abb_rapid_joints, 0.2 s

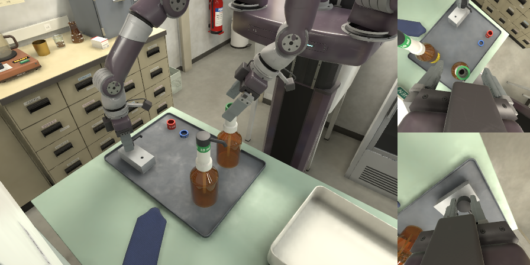R joints 7 83 10 42 0 45 13, 588 -254 71, 0 0 -100, -34 -94 0, 33. L joints -19 18 43 113 -45 -29 8, 380 -4 230, 29 -46 -84, -84 -54 1, 94. Torso joints 884. Base. Camera 840 329 633, -53 -53 -67, -69 73 -3
T_ROB_R: MoveAbsJ [7.1,83.1,10.0,42.1,0.3,44.6,12.6], vmax, fine, tool0;
T_ROB_R: g_MoveTo 32.7;
T_ROB_L: MoveAbsJ [-19.4,18.0,43.4,112.6,-45.1,-28.6,8.4], vmax, fine, tool0;
T_ROB_L: g_MoveTo 94.0;
Set_torso [884.3];
Set_base [0.0,0.0,0.0];

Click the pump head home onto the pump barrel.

T_ROB_R: MoveAbsJ [7.0,82.2,10.6,42.9,-0.1,43.7,12.9], vmax, fine, tool0;
T_ROB_R: g_MoveTo 29.7;
T_ROB_L: MoveAbsJ [-19.4,18.0,43.3,112.6,-45.2,-28.5,8.5], vmax, fine, tool0;
Set_base [0.1,0.2,0.0];
